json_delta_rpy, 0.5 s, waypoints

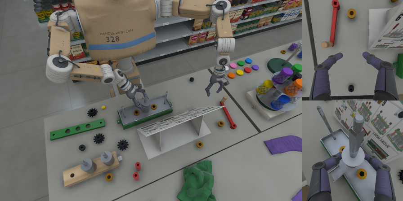R 400 24 127, 43 55 -72, 80 -61 1, 48, tips 0 -31 146, 0 33 146. L 484 444 147, 26 1 -97, 4 -100 1, 51, tips 0 34 146, 0 -34 147. Base. Camera 882 -147 944, -50 22 -84, 35 94 3

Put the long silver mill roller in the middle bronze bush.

{"right": {"position": {"x": -1.2, "y": -0.4, "z": -3.5}, "rotation": {"roll": 0.0, "pitch": 0.0, "yaw": -0.1}, "grip": 0.26, "thumb": {"thumb_x": 0.0, "thumb_y": 27.0, "thumb_z": -9.0}, "index": {"index_x": 0.0, "index_y": -40.0, "index_z": -15.0}}, "left": {"position": {"x": -0.2, "y": 0.0, "z": 0.1}, "index": {"index_x": 0.0, "index_y": -0.6, "index_z": 0.0}}}
